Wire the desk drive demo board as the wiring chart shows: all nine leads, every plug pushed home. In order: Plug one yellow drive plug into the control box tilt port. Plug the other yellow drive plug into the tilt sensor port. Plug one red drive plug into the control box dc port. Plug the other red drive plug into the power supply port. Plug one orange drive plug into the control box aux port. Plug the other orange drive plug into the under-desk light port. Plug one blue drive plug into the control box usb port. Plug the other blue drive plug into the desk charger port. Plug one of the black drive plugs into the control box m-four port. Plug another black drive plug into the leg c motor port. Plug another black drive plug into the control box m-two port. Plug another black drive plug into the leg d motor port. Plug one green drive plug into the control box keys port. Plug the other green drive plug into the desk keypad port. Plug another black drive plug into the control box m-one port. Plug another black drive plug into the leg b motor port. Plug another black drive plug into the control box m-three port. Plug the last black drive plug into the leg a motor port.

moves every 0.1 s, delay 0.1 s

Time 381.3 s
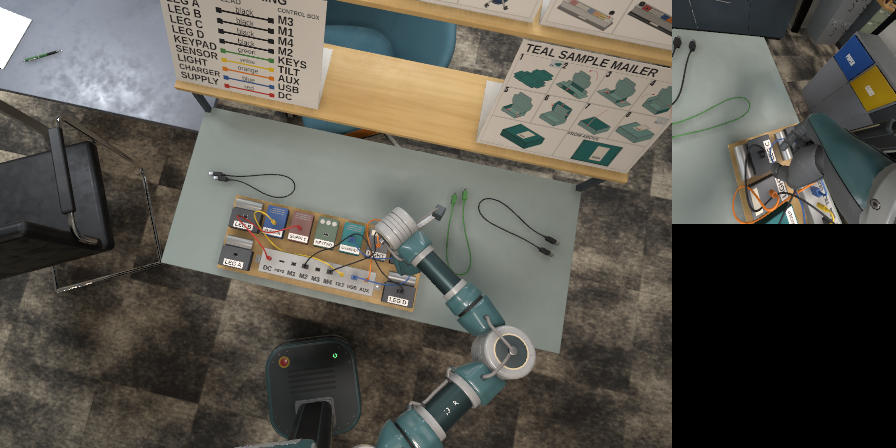C581 R542781275501596528548524416011t515528625i515565625m506544575r490540566l479538559e573716218

R531500529502489489500
R542499539504483483500
R545499541507479480500
R546500541510476477500
R546504540512475477500
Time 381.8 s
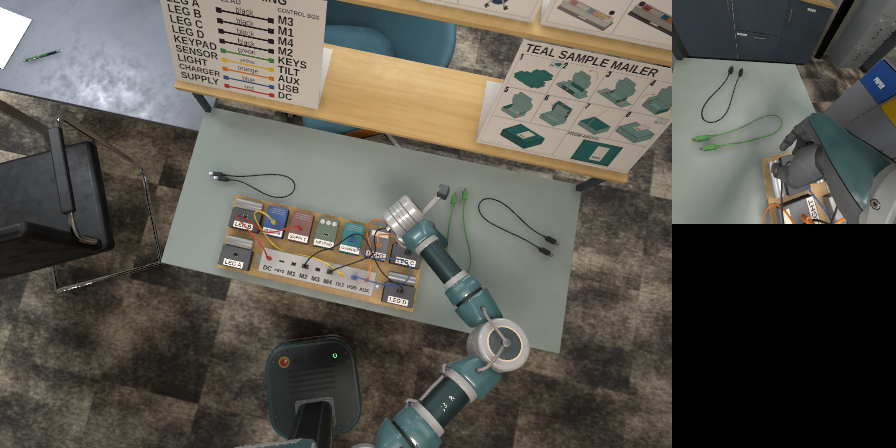C581 R556781287511594532566517427011t515528625i515565625m506544575r490540566l479538559e571716221

R543516537514476478500
R538531531515477480500
R525548520514480485500
R512557509511485490500
R502555502507492494500
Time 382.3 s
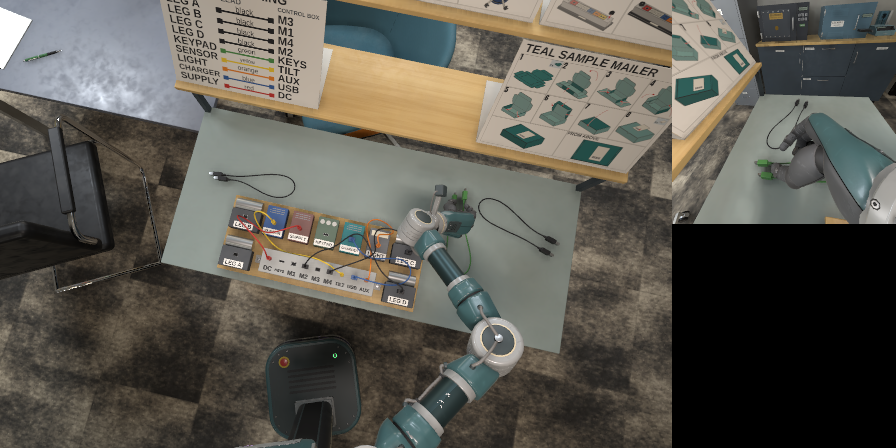C581 R580793308524575561594498465011t515528625i515565626m506544575r490540566l479538559e571721220

R499544499
R498525498
hold
R499500498
R499499498500499500500
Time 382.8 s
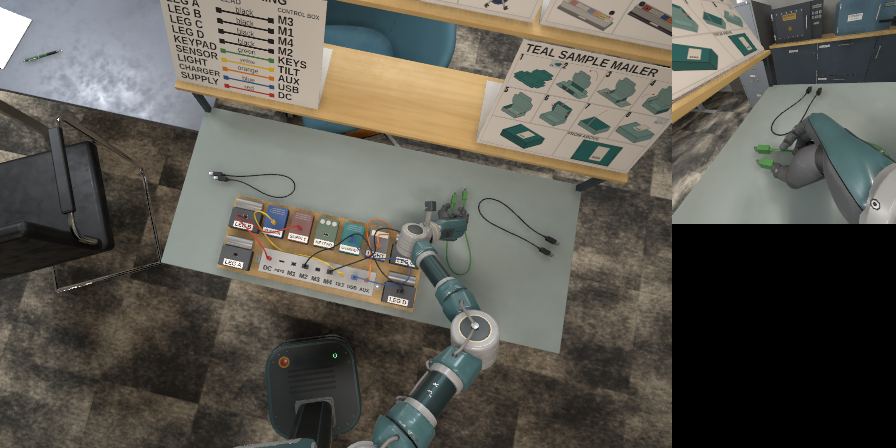C581 R581811309524570567596495471011t515528625i515565626m506544575r490540566l479538559e565731222

R499499499
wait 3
R499499499
hold
hold
R503508511499502501500
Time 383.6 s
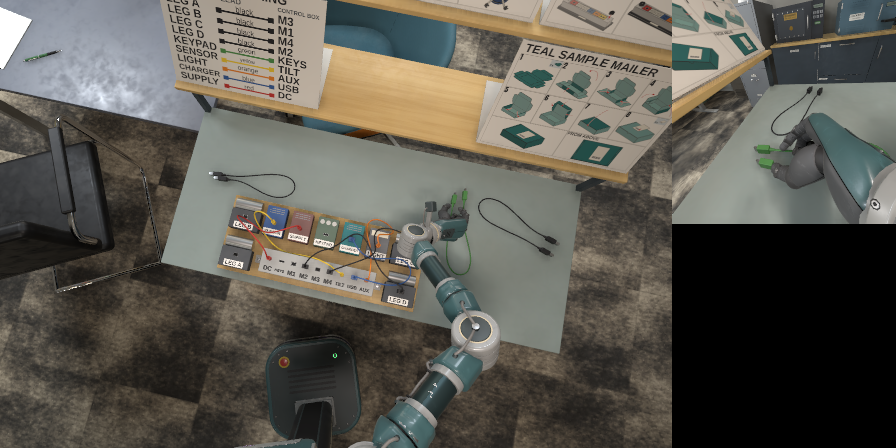C581 R581812309523570567596495472011t515528625i515565626m506544575r490540566l479538559e565731222

R507517522499503502500
R505522520499502502500
R502521509
R500515500
R500508497
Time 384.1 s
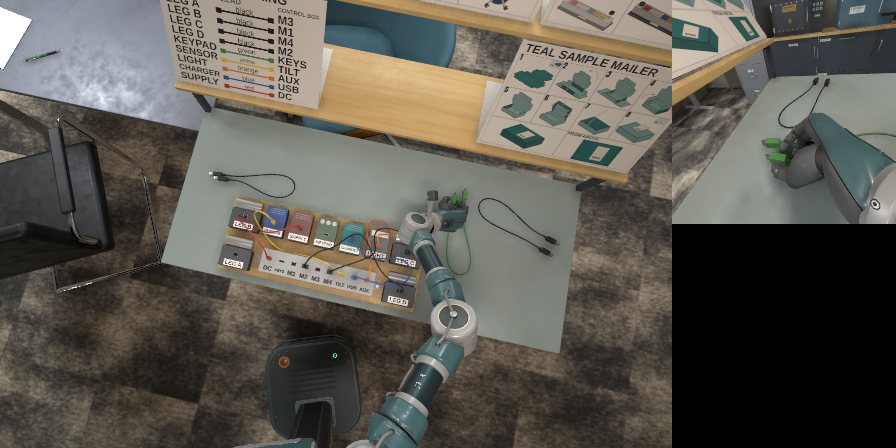C581 R583820317523572565595497470011t515528625i515565626m506544575r490540566l479538559e555738228

R500502498
hold
Rt499500500
hold
Rt499504500i500497500
R499499499t499506500i500495500
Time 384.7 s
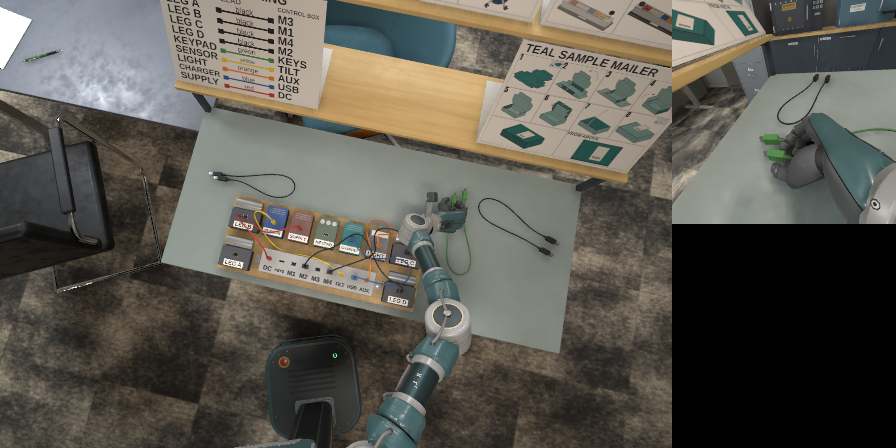C581 R583822317523572566595497470011t516528625i515565626m506544575r490540566l479538559e554740228

R499498499i500494500
Rt499506500i501494500
Rt499505500i501494500
Rt499502499i500498499
Rt501518493i503482493m500500498r500500498l500501499
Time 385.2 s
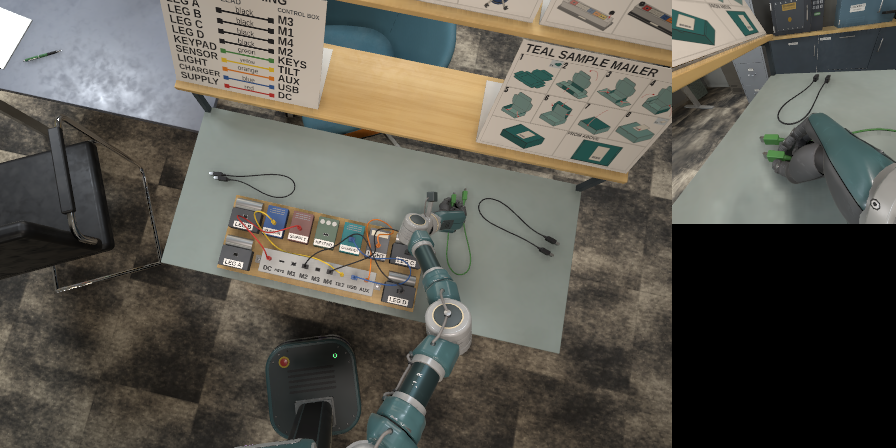C581 R583822317523572565595497470002t516534625i516559626m506544575r490540566l479538559e554739228

Rt504530486i506471485m500500497r500500497l501501497
Rt503524490i504478490m500500497
Rt502520492i503480491m500500497r500500497l501501497
R499498499m500500497r500500497
R500495499m500500497r500500497l500500498
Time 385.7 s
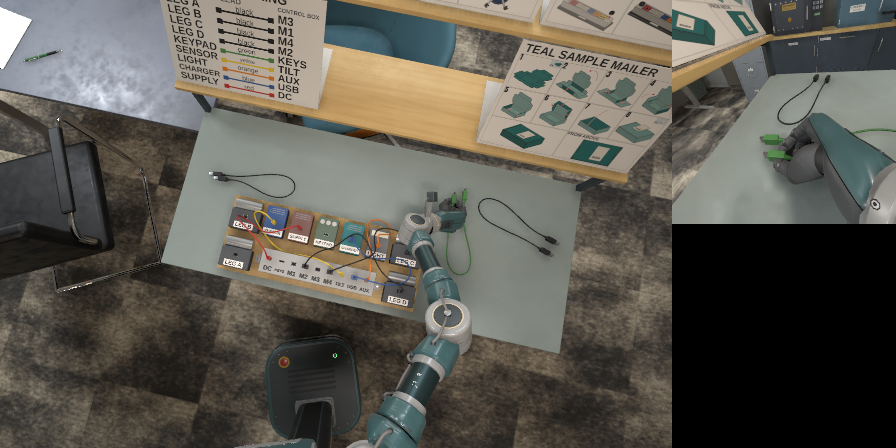C581 R583822317523572565595497470000t515536624i516558625m506544571r490540563l479540556e554739228

R499491499m500500497r500500497l500500498
R499485498
R499482498t503520492m500500497r500501497l500501498
R500487498
R499494499m500500497l500501498
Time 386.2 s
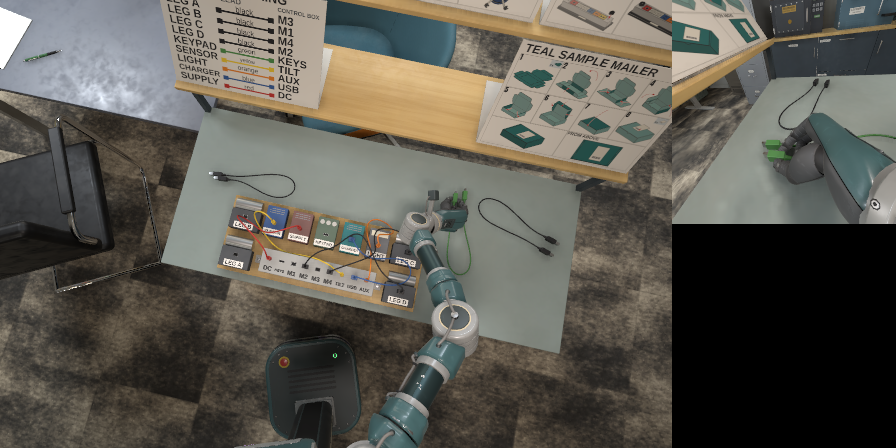C581 R583817317523572565595497470000t515536624i516557625m506545567r491540558l479540553e557736227

Rm500500497r499501499
hold
hold
R499481498t502519493i503482493r500501499e507487500
R499462498t503517493i503483493
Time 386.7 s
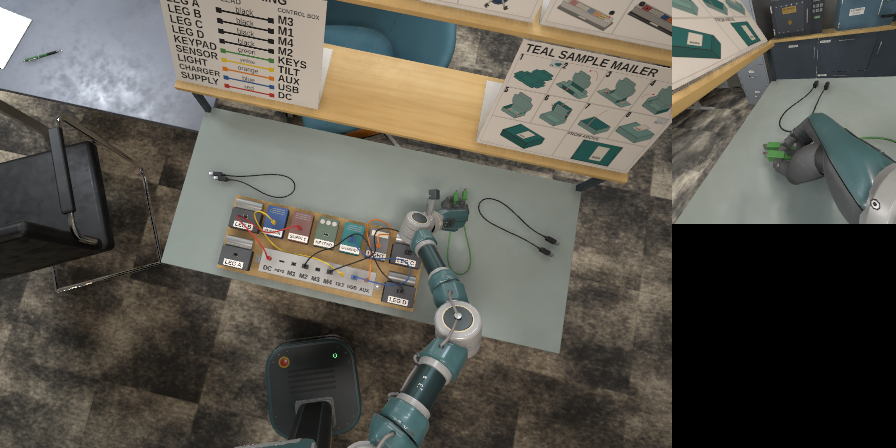C581 R583816317523572565595497470000t515536624i516557625m506545564r490542557l478541551e558735227

R499447498500499500500t503518493r500501499
R497444497500497500500t503520492i504480491
R496442496500496500500t503522491i504478490
R495442495500496500500t503525490i500476488
R494442495500495500500t507526488i497474486
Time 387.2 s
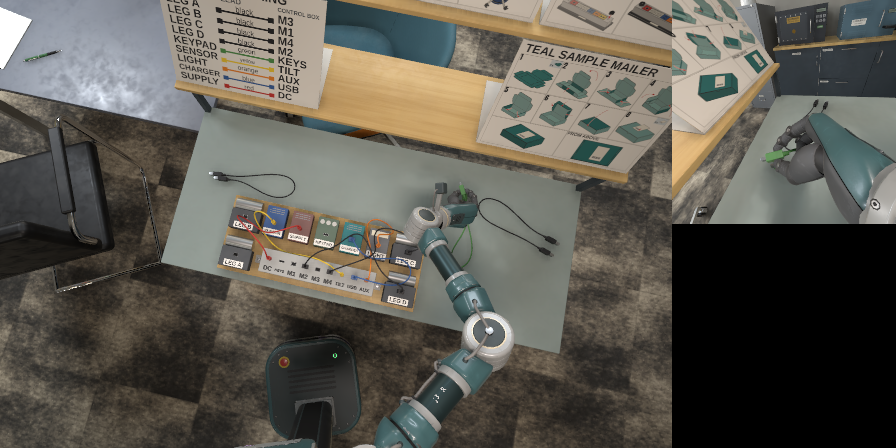C581 R582794316521572566596497472000t515536624i525556625m506545563r490543556l478541551e569721222

R494442495501494499500t509529486m500501499
R494443495501494500500
R493443494500494500500t506529487
R493443494500494500500t505528487
R493443494500493500500
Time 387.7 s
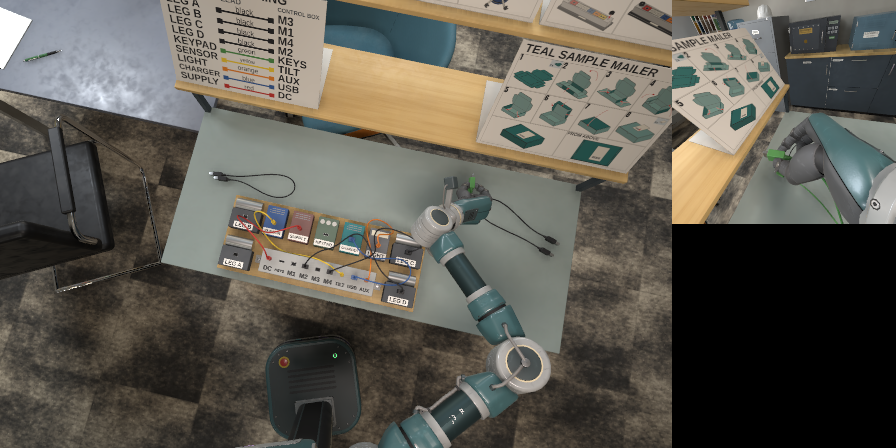C581 R579762313514572568598497482000t516536624i517557625m506545562r490543556l478541551e578710212

R494443495500493500500
R494442495500493500500t504521492i503480492l500501500
R493442494500493500500t503513496i501488496r500501499
R493442494501493500500t503512496e504486490
R494443495501493499500i500487495
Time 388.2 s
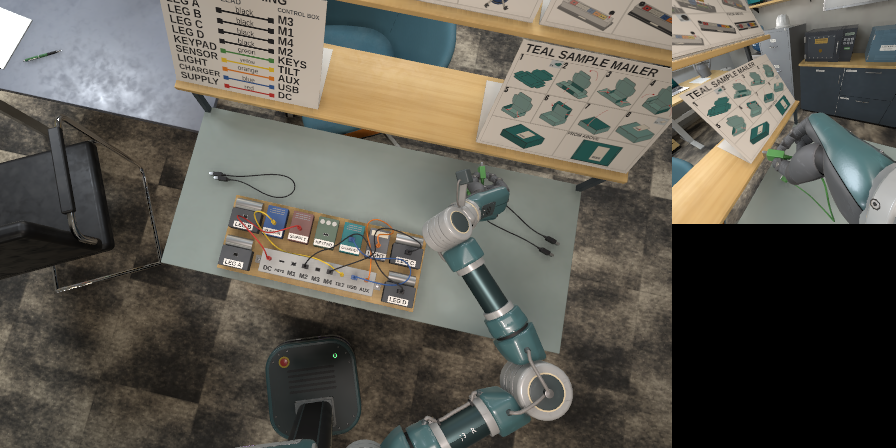C581 R576735311507572569600497494000t517536624i518558626m506546562r490543556l478542551e583703205

R496443496500493499500
R496443496500493500500
R497442497500493500500
R498442497500493500500
R498442498500494500500t500512496
